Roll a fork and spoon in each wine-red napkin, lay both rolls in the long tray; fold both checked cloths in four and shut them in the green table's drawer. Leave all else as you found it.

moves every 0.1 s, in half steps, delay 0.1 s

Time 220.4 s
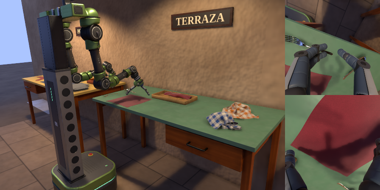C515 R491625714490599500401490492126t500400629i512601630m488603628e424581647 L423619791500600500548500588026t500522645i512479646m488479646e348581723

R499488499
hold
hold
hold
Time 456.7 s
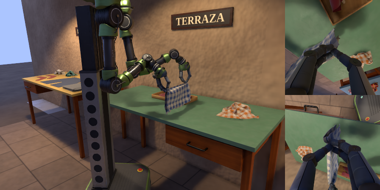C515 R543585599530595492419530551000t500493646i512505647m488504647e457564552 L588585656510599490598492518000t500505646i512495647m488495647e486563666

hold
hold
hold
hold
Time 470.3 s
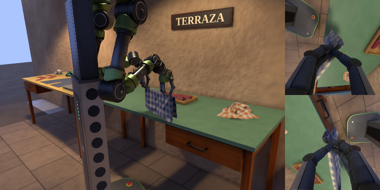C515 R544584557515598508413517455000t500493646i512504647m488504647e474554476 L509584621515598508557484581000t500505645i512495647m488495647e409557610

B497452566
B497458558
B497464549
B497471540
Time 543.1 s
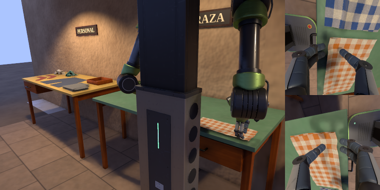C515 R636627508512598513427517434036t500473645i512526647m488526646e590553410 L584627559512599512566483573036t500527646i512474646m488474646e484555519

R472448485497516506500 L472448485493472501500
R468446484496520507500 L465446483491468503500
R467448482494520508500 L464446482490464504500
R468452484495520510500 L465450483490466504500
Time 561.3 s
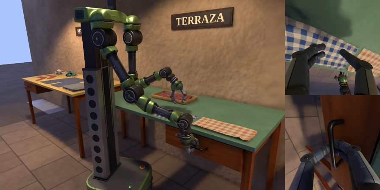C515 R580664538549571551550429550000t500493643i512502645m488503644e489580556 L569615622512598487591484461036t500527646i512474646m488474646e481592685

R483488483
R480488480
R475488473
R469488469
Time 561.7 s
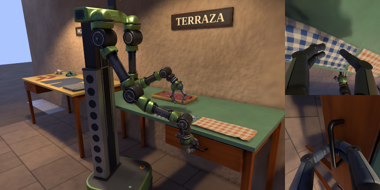C515 R579664537549571551550429550000t500493643i512502645m488504645e489580556 L569615622512598487591484461036t500527646i512474646m488474646e481592685

R460488459
R452488452
R448488445
R444488442
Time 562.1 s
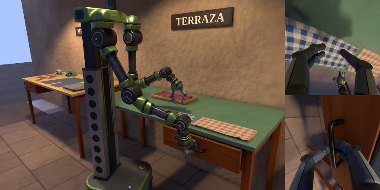C515 R575664533549571551550429550000t500493643i512502645m488504645e486581555 L569615622512598487591484461036t500527646i512474646m488474646e481592685

R444488442
R442488440
R444488442
R444488440
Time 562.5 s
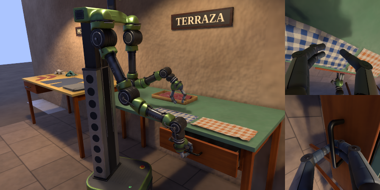C515 R568664525549571551550429550000t500493643i512502645m488504645e482582553 L569615622512598487591484461036t500527646i512474646m488474646e481592685

R444488442
R442488440
R442488440
R442488440
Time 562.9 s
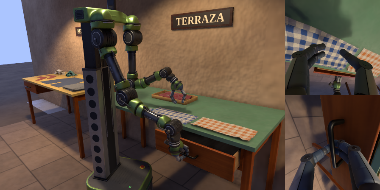C515 R560664518549571551549429550000t500493643i512503645m488504645e479583551 L569615622512598487591484461036t500527646i512474646m488474646e481592685

R444488440
R444488442
R445488444
R448488447
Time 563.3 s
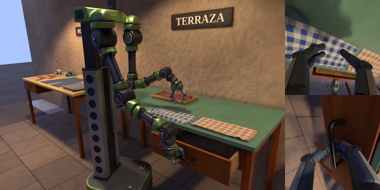C515 R552664510549571551549429550000t500494643i512503645m488504645e476583549 L569615622512598487591484461036t500527646i512474646m488474646e481592685

R456488455
R465488464
R475488473
hold
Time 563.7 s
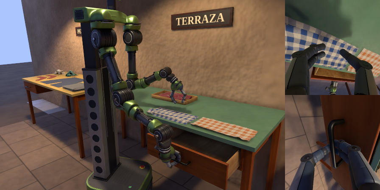C515 R546664504550571551549429550000t500494643i512502645m488504645e474583546 L569615622512598487591484461036t500527646i512474646m488474646e481592684

hold
hold
hold
R488488485
R482488481
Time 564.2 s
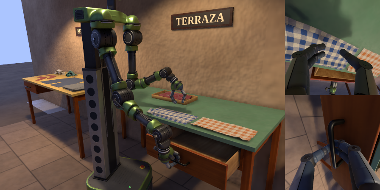C515 R545664503549571551550429550000t500494642i512503645m488504645e474583546 L569615622512598487591484461036t500527646i512474646m488474646e481592684

R476488475
R472488470
R469488467
R468488465
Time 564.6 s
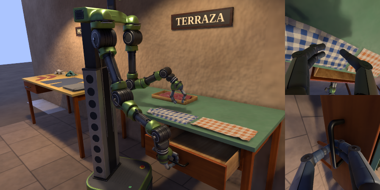C515 R543664501549571551550429550000t500494642i512503645m488504645e474583545 L569615622512598487591484461036t500527646i512474646m488474646e481592684

R468488465
R468490465
R468490465
R468490465
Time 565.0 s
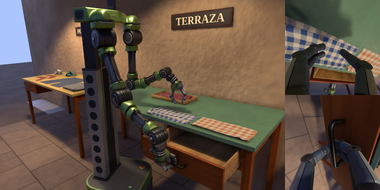C515 R540664497549571551550429550000t500494642i512503645m488504645e473582543 L569615622512598487591484461036t500527646i512474646m488474646e481592684

R469490469
R473488472
R475488473
R475488473
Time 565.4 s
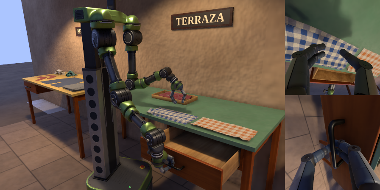C515 R536664494549571551550429550000t500494642i512503645m488504645e472581541 L569615622512598487591484461036t500527646i512474646m488474646e481592684

R476488475
R476488475
R478488474
R478488474
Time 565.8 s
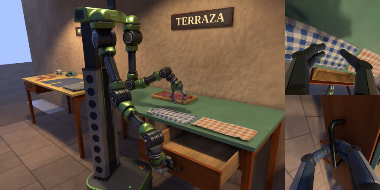C515 R534664491549571551550429550000t500494642i512503645m488504645e472581540 L569615622512598487591484461036t500527646i512474646m488474646e481592684

R478488474
R478488474
R479488478
R482488479
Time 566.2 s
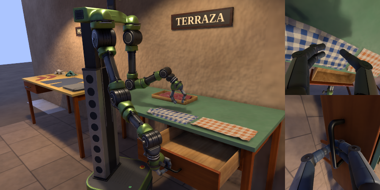C515 R532664489549571551550429550000t500494642i512503645m488504645e471580539 L569615622512598487591484461036t500527646i512474646m488474646e481592684

hold
hold
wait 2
R489488487
R486488484
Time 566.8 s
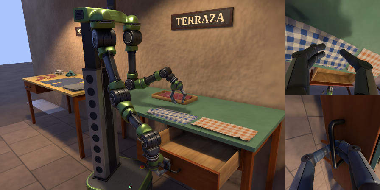C515 R531664488549571551550429550000t500494642i512503645m488504645e471580538 L569615622512598487591484461036t500527646i512474646m488474646e481592684

R482488481
R482488479
R479488478
R479488478
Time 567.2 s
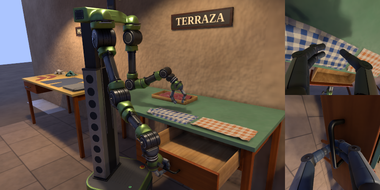C515 R530664487549571551550429550000t500494642i512503645m488504645e471580537 L569615622512598487591484461036t500527646i512474646m488474646e481592684

R478488476
R478488476
R478488476
R478488476
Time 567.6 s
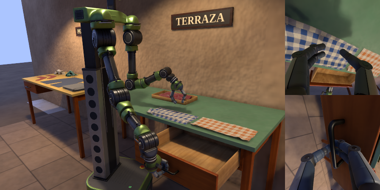C515 R528664485549571551550429550000t500494642i512503645m488504645e470579536 L569615622512598487591484461036t500527646i512474646m488474646e481592684

R478488476
R478488476
R478488476
R478488476
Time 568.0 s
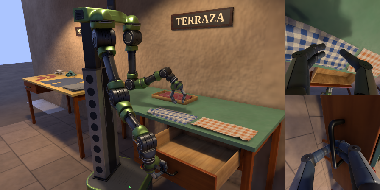C515 R526664483549571551550429550000t500494642i512503645m488504645e470579534 L569615622512598487591484461036t500527646i512474646m488474646e481592684

R478488476
R478488476
R478488476
R478488476
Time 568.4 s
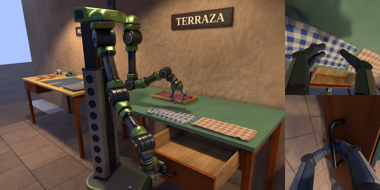C515 R524664481549571551550429550000t500495642i512503645m488504645e470578533 L569615622512598488591484461036t500527646i512474646m488474646e481592684

R479488478
R482488479
hold
hold
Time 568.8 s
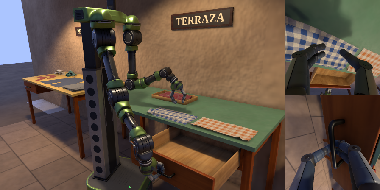C515 R522664479549571551550429550000t500495642i512503645m488504645e469577531 L569615622512598488591484461036t500527646i512474646m488474646e481592684

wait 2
R493490492t500510495i500491495m500492496
R494492496t500499500i500499500m500499500
R495494498t500498500i500501500m500501500
Rt500497500i500502500m500502500
Rt500497500i500502499m500502499
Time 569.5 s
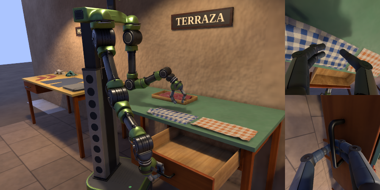C515 R522664479550571550550429550000t500492643i512505647m488506646e469577531 L569615621512598488591484461036t500527646i512474646m488474646e481592684

Rt500491501i500511499m500508499
Rt500483502i500518499m500518500
Rt500486502i500521499m500520500
Ri500512500m500513500
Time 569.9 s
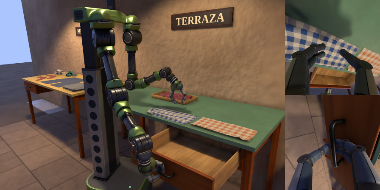C515 R521664478550571550550429550015t500483644i512515646m488515646e469577531 L569615621512598488591484461036t500527646i512474646m488474646e481592684

Ri500504501m500503501
Ri500499501
hold
Rt500499500 L499498503
Ri500499500
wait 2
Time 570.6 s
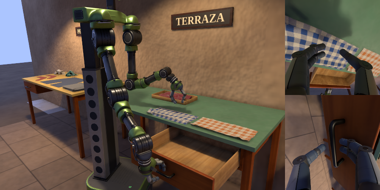C515 R522664478550571550550429550034t500474645i512525647m488526647e469577531 L569615621512598488591484461036t500527646i512474646m488474646e481592684

R497494499
R494488496
R488480490
R483472487
R477458485498498501500
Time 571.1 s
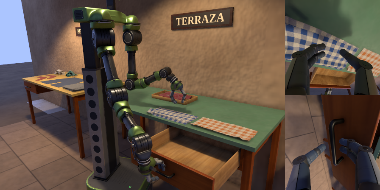C515 R521662477550571550550429550034t500474645i512525647m488526647e469577531 L569615621512598488591484461036t500527646i512474646m488474646e481592684

R476444487494494500500
R474424493489488500500
R475408503485484499500
R477390513480480499500
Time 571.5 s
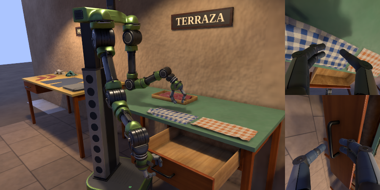C515 R517653475548573549548431555034t500474645i512525647m488526647e466579534 L569615621512598488591484461036t500527646i512474646m488474646e481592684

R479380523476476498500
R483380536474472499500
R488388547474470499500
R498404565474468499500
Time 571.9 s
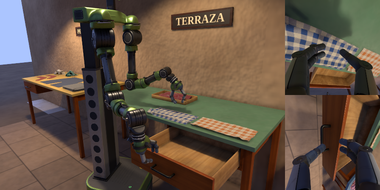C515 R513635478542579545539440569034t500474645i512525647m488526647e463584543 L569615622512598488591484461036t500527646i512474646m488474646e481592684

R507422583474466499500
R518442602476464498500
R524458617476464498500
R529468624478464498500
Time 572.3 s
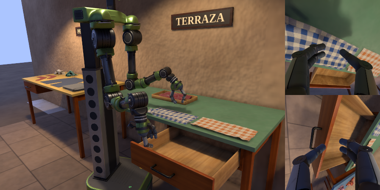C515 R515623491534585539525451584034t500474645i512525647m488526647e460589555 L569615621512598488591484461036t500527646i512474646m488474646e481592684

R530470628477462496500
R530472628477462496500
R531472629475462496500
R531472629475462496500
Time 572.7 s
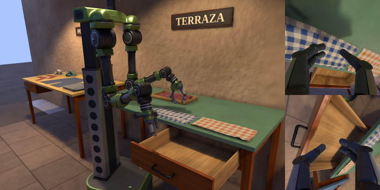C515 R519618511528590534506463593034t500474645i512525647m488526647e454591569 L569615622512598488591484461036t500527646i512474646m488474646e481592684

R531472629476462498500
R530474627478462498500
R530478627478462498500 L496500501501500502500
R532484627480462499500 L494502502503502501500
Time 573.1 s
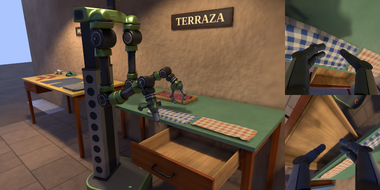C515 R525614532522594526485477596034t500474645i512525647m488526647e446592579 L569615622512598488591484461036t500527646i512474646m488474646e481592684

R533490629481462501500 L492502503503502503500
R534496628484460502500 L492502503506504504500
R534502628484460502500 L491504503506504504500
R534504628484460504500 L490504502507504506500
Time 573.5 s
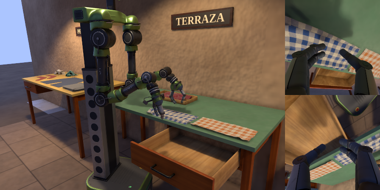C515 R530613552516597519465487593034t500474645i512525647m488526647e439592580 L568615622510599490590486460036t500527646i512474646m488474646e482592684

R534504628484460504500 L488504502507502506500
R535504630484460504500 L488504502507502506500
R534506628484460504500 L489504504507504506500
R533508624486462503500 L489506504506504504500
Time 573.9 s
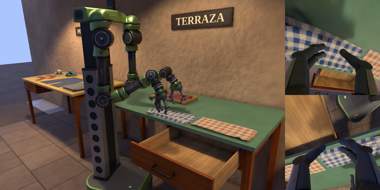C515 R536614573510599513445495583034t500474645i512525647m488526647e440592577 L566616622507600493590491458036t500527646i512474646m488474646e483592683

R530510617487468505500 L488508502506504504500
R525516604489474504500 L487512500507502506500
R521522590491482505500 L487514499507502506500
R516526573 L487516499507500506500
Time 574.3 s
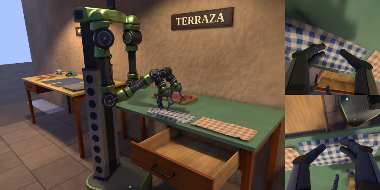C515 R541616591506600506431500572034t500474645i512525647m488526647e448592577 L565618623504600497590495456036t500527646i512474646m488474646e483592683

R512524555497494503500 L487516499506500504500
R508520540 L489514498504500505500
R503514526
R501508515500500500500 L495504498
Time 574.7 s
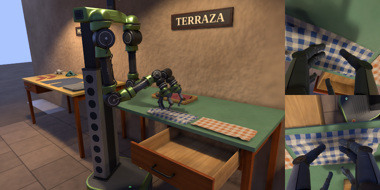C515 R543620600504600504428500570034t500474645i512525647m488526647e452592579 L563620623501600500590499456036t500527646i512474646m488474646e484592683

hold
hold
L498500501
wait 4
L496498501
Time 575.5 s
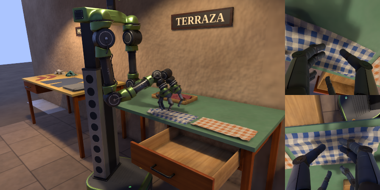C515 R543621601504600504429500570034t500474645i512525647m488526647e453592580 L563621622500600500590500455036t500527646i512474646m488474646e484592683

R497500499
hold
L497498499
hold
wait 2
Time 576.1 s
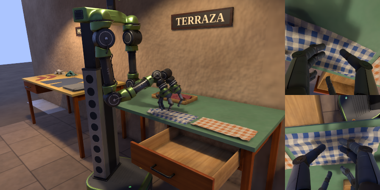C515 R543621601504600504429500570034t500474645i512525647m488526647e453592579 L562621622500600500590500455036t500527646i512474646m488474646e484592683

R500506500 L500506500
R500514500 L500516500500502500500
R502530499498500501500 L501530502
R502540499 L501540502500504500500
R502544499 L503544501
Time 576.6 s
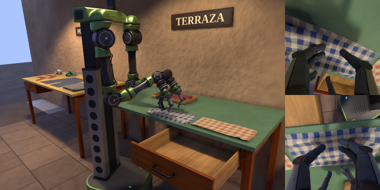C515 R543623601503600504429500570034t500474645i512525647m488526647e453592579 L563623622500600500589500455036t500527646i512474646m488474646e483592683

R500542500 L502542499500504500500
R500534500500500500500 L500534500
R498526501 L500526500
R498520501 L498520501500502500500
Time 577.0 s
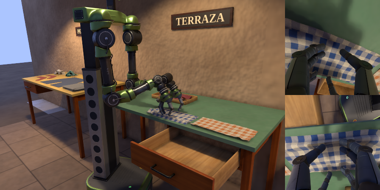C515 R544630601503600503429500570034t500474645i512525647m488526647e452592579 L563630622500600500588500453036t500527646i512474646m488474646e482592684

R498518501 L498518501
R498514501 L498516501500502500500
R498512501 L498512501
hold
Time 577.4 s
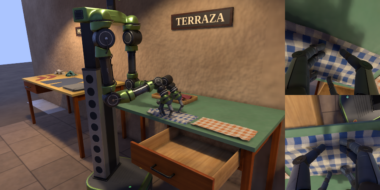C515 R544633601503600503429500570034t500474645i512525646m488526647e451592579 L563633622500600500588500452036t500527646i512474646m488474646e482592684

L498506501500502500500
R499506498
Ri500501501
hold
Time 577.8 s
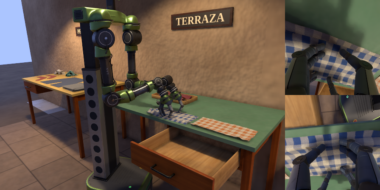C515 R544633601503600503429500570034t500474645i512524646m488525647e451592579 L563633622500600500588500452036t500527645i512474646m488474646e482592684

hold
Rt500504500i500496501m500495500 Lt500495500i500504500m500504500
hold
Rm500495500 Li500504500m500504500
Rt500504500i500496500m500495500 Lt500495500i500504500m500504500
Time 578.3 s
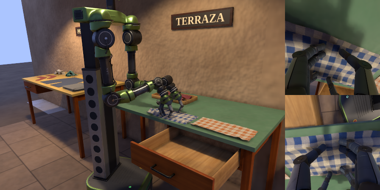C515 R544633601503600504429499570029t500476645i512523646m488522647e451592579 L563633622500600500587500451031t500524645i512476646m488476646e482592684

Rt500504500i500496500m500495500 Li500504500m500504500
Rt500504501m500495500 Lt500496500m500504500
Rt500504501i500496501m500495500 Lt500496500i500504500m500504500
Rt500505500m500495500 Lt500496500m500504500
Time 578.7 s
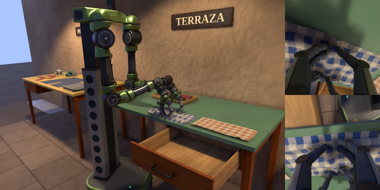C515 R544633601503600504429500570021t500480645i512520646m488518647e451592579 L563633622500600500587500451023t500520645i512479646m488481646e482592684

Rt500506500i500496501m500494500 Lt500496500i500504500m500504500
Rt500506500i500495501m500494500 Lt500496500m500504500
R497506499t500506500m500494500 Lt500496500i500504500m500504500
Rt500506499i500495500m500494499 Lt500496500m500504500
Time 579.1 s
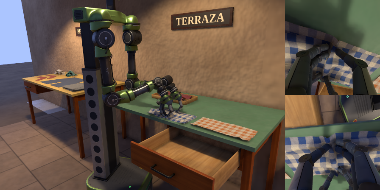C515 R544633601503600503429500570011t500486646i512516646m488512647e451592579 L563633622500600500587500451015t500515645i512483646m488484646e482592684

Rt500506499i500495500m500494499 Li500503500m500505500
Rt500506500i500495500m500494500 Lt500497501i500503501
Rm500494500 Lt500497501i500503501m500505500
Rt500502499i500499500m500498499 Lt500496500i500504500m500505500
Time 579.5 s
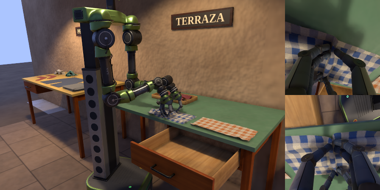C515 R544633601503600503429500570002t500490646i512511647m488508647e451592579 L563633622500600500587500451007t500512645i512486646m488488647e482592684

Rt500510495i500493497m500491496 Lt500495500i500505500m500505500
Rt500517491i500488495m500485493 Lt500499500i500505500m500506500
Rt500522488i500484493m500481491 Li500505500m500502499
Li500506500
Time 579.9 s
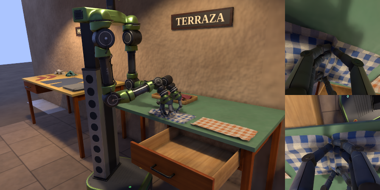C515 R544633601504600503429500570000t500491646i512509646m488508647e451592579 L563633622500600499587500451003t500510646i512489647m488490648e482592684

Rt500521489 Li500507499
Rm500482492 Lt500494498i500504498m500506498
Lt500487494i500509495m500511495
Lt500481490i500514493m500516493
Lt500480489i500514493m500516492
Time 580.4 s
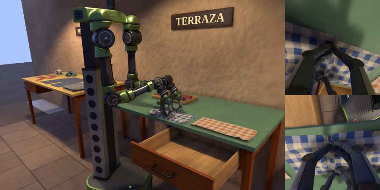C515 R544633601504600503428500570000t500492646i512509646m488507647e451592579 L563633622500600500587500451001t500510646i512492646m488492647e482592684

Lt500481490m500516493
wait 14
R497500499 L498500501
R497494499 L498494501500498500500
R497484499497500499500 L498482501499498498500
R497470499 L500468500499496496500
